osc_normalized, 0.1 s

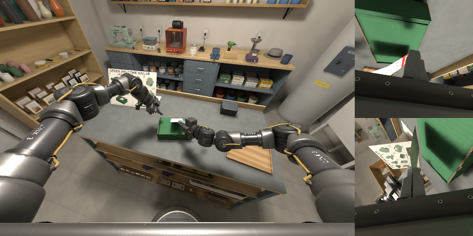R 604 -19 157, 75 56 -34, -42 0 -91, 0. L 692 107 148, 12 -47 -87, 99 -1 14, 0. Base. Head 0 47. Camera 130 0 702, 68 0 -73, 0 -100 0

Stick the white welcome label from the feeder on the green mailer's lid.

[0.001, -0.003, -0.007, 0.000, 0.000, 0.000, 1.00, 0.000, 0.000, 0.000, 0.000, 0.000, 0.000, 1.00, 0.000, 0.000, 0.000, 0.000, 0.000]
